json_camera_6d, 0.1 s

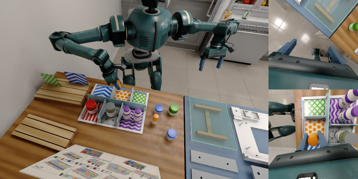R -89 -25 768, 31 59 75, 2 78 -62, 33. L 452 -131 794, 4 82 57, -97 16 -17, 110. Base. Camera 710, 3 -62 -78
{"right": {"position": [-0.089, -0.025, 0.768], "rotation": [0.950, -0.208, -0.231, 0.020, 0.783, -0.622], "gripper": 0.033}, "left": {"position": [0.452, -0.131, 0.794], "rotation": [0.230, 0.549, -0.804, -0.973, 0.160, -0.169], "gripper": 0.110}, "base": [0.000, 0.000, 0.000]}

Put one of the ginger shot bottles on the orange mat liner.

{"right": {"position": [-0.091, -0.006, 0.796], "rotation": [0.949, -0.234, -0.211, 0.055, 0.782, -0.620], "gripper": 0.021}, "left": {"position": [0.452, -0.131, 0.794], "rotation": [0.230, 0.549, -0.804, -0.973, 0.160, -0.169], "gripper": 0.110}, "base": [0.000, 0.000, 0.000]}
